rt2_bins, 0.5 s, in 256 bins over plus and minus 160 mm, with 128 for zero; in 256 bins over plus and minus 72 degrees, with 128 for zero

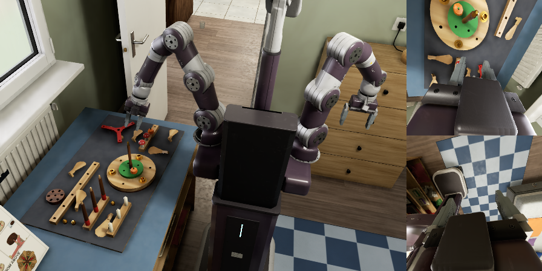R 243 -373 314, 0 0 -100, 0 -100 0, 94. L 95 554 217, -18 24 -95, -6 97 25, 39. Base. Camera -994 54 1166, 75 13 -65, 21 -98 5

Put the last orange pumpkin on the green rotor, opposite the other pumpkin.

0 129 128 128 128 128 128 0 219 123 76 105 150 96 148 128 128 128
